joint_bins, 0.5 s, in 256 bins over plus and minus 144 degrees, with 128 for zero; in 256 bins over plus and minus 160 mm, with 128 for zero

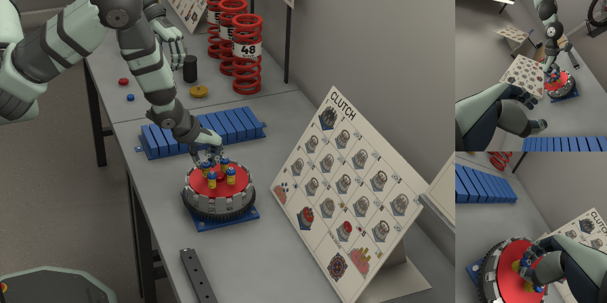R joints 136 19 1 125 -3 23 -29, 470 -218 118, -1 0 -100, 98 22 -1, 15, tips 12 26 104, 20 54 105, 5 53 105, -8 36 47. L joints 139 28 30 117 -6 -11 -54, 458 30 253, -5 -26 -97, -51 84 -20, 29, tips 13 -18 105, 20 -60 105, 5 -60 106, -8 -34 55. Torso joints 699. Base. Camera 95 -1469 1054, 27 78 -57, 94 -33 -1

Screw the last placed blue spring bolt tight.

124 112 142 125 164 120 192 1 129 128 128 128 128 128 128 128 128 128 128 128 128 128 128 128 128 128 128 92 128 128 128 128 128 128 128 128 128 128 128 128 128 128 128 128
